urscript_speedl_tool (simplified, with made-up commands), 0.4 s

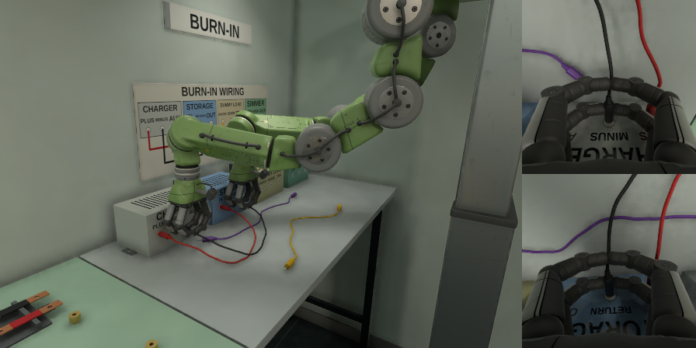R -51 359 947, 0 100 0, -60 0 -80, 0, tips 18 -7 130, 18 5 130, -18 11 129, -18 -13 129. L -177 358 756, -1 100 0, -58 0 -81, 0, tips 19 7 130, 18 -5 130, -18 -11 129, -18 12 129. Base. Camera 397, 0 25 97, 100 -1 0

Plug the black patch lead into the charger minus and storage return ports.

right: speedl(in_tool([-0.032, 0.001, -0.002, 0.00, 0.00, 0.00]), a=5)
right: rq_move(255)
right: set_thumb([0.000, 0.000, 0.000])
right: set_index([0.000, 0.000, 0.000])
right: set_middle([0.000, 0.000, 0.000])
right: set_ring([0.000, 0.000, 0.000])
left: speedl(in_tool([-0.031, 0.001, -0.003, 0.00, 0.00, 0.00]), a=5)
left: rq_move(255)
left: set_thumb([0.000, 0.000, 0.000])
left: set_index([0.000, 0.000, 0.000])
left: set_middle([0.000, 0.000, 0.000])
left: set_ring([0.000, 0.000, 0.000])
set_base([-0.002, 0.000, 0.004])
